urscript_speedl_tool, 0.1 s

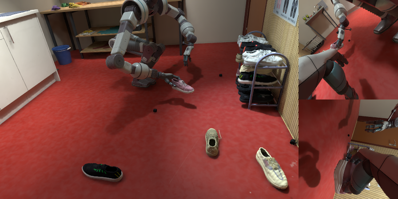R 163 914 1769, 67 43 -61, 67 0 74, 57, tips 20 20 153, 30 97 154, 6 96 154. L 330 860 2147, 9 99 -5, 51 0 86, 108, tips 22 6 154, 30 -122 155, 6 -122 154. Base. Camera 1109, -6 51 86, 99 11 0

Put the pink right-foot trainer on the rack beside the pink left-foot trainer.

speedl(in_tool([0.000, 0.000, 0.000, 0.00, 0.00, 0.00]), a=5) # right
rq_move(164) # right
set_thumb([0.000, 0.000, 0.000]) # right
set_index([0.000, 0.000, 0.000]) # right
set_middle([0.000, 0.000, 0.000]) # right
speedl(in_tool([0.000, 0.000, 0.000, 0.00, 0.00, 0.00]), a=5) # left
rq_move(23) # left
set_thumb([0.000, 0.000, 0.000]) # left
set_index([0.000, 0.000, 0.000]) # left
set_middle([0.000, 0.000, 0.000]) # left
set_base([0.137, 0.077, 0.62])
